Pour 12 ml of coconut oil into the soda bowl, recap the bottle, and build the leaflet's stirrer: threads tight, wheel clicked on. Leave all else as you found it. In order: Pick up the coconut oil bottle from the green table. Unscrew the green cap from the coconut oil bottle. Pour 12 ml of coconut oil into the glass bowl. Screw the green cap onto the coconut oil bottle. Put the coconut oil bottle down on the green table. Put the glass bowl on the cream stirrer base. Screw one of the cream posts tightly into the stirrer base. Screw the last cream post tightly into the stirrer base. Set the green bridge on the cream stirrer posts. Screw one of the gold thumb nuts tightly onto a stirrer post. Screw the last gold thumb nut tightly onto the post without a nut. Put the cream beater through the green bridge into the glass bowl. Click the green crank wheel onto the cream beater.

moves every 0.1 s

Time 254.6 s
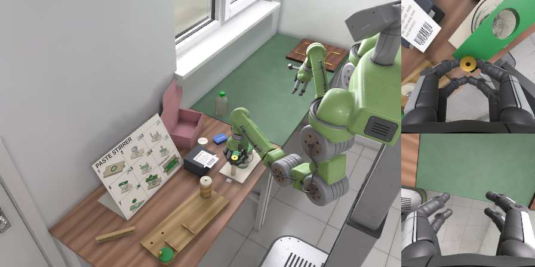C542 R626752620493594533528470591066t519459647i518541647m482541647r482459646e643739539 L541788523500600500599500516023t519519646i518480646m482494642r482506642e579730455

Lt500499500i500501500m500501500r500499500
Lt500501500i500499500m500499500r500501500
Lt500502500i500499500m500498500r500502500
Lt500502500i500499500m500498500r500502500
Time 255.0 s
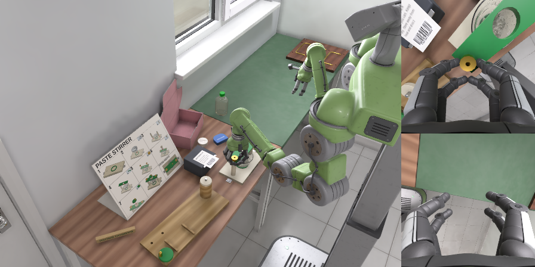C542 R626752620493594533528470591066t519459647i518541647m482541647r482459646e643739539 L541788522500600500599500517027t519521647i518478647m482493642r482508642e579730455

Lt500503500i500498500m500497500r500503500
L500499499t500506499i500493499m500487502r500513502
Lt500505500i500493500m500485503r500515503
Li500496500m500486503r500514503
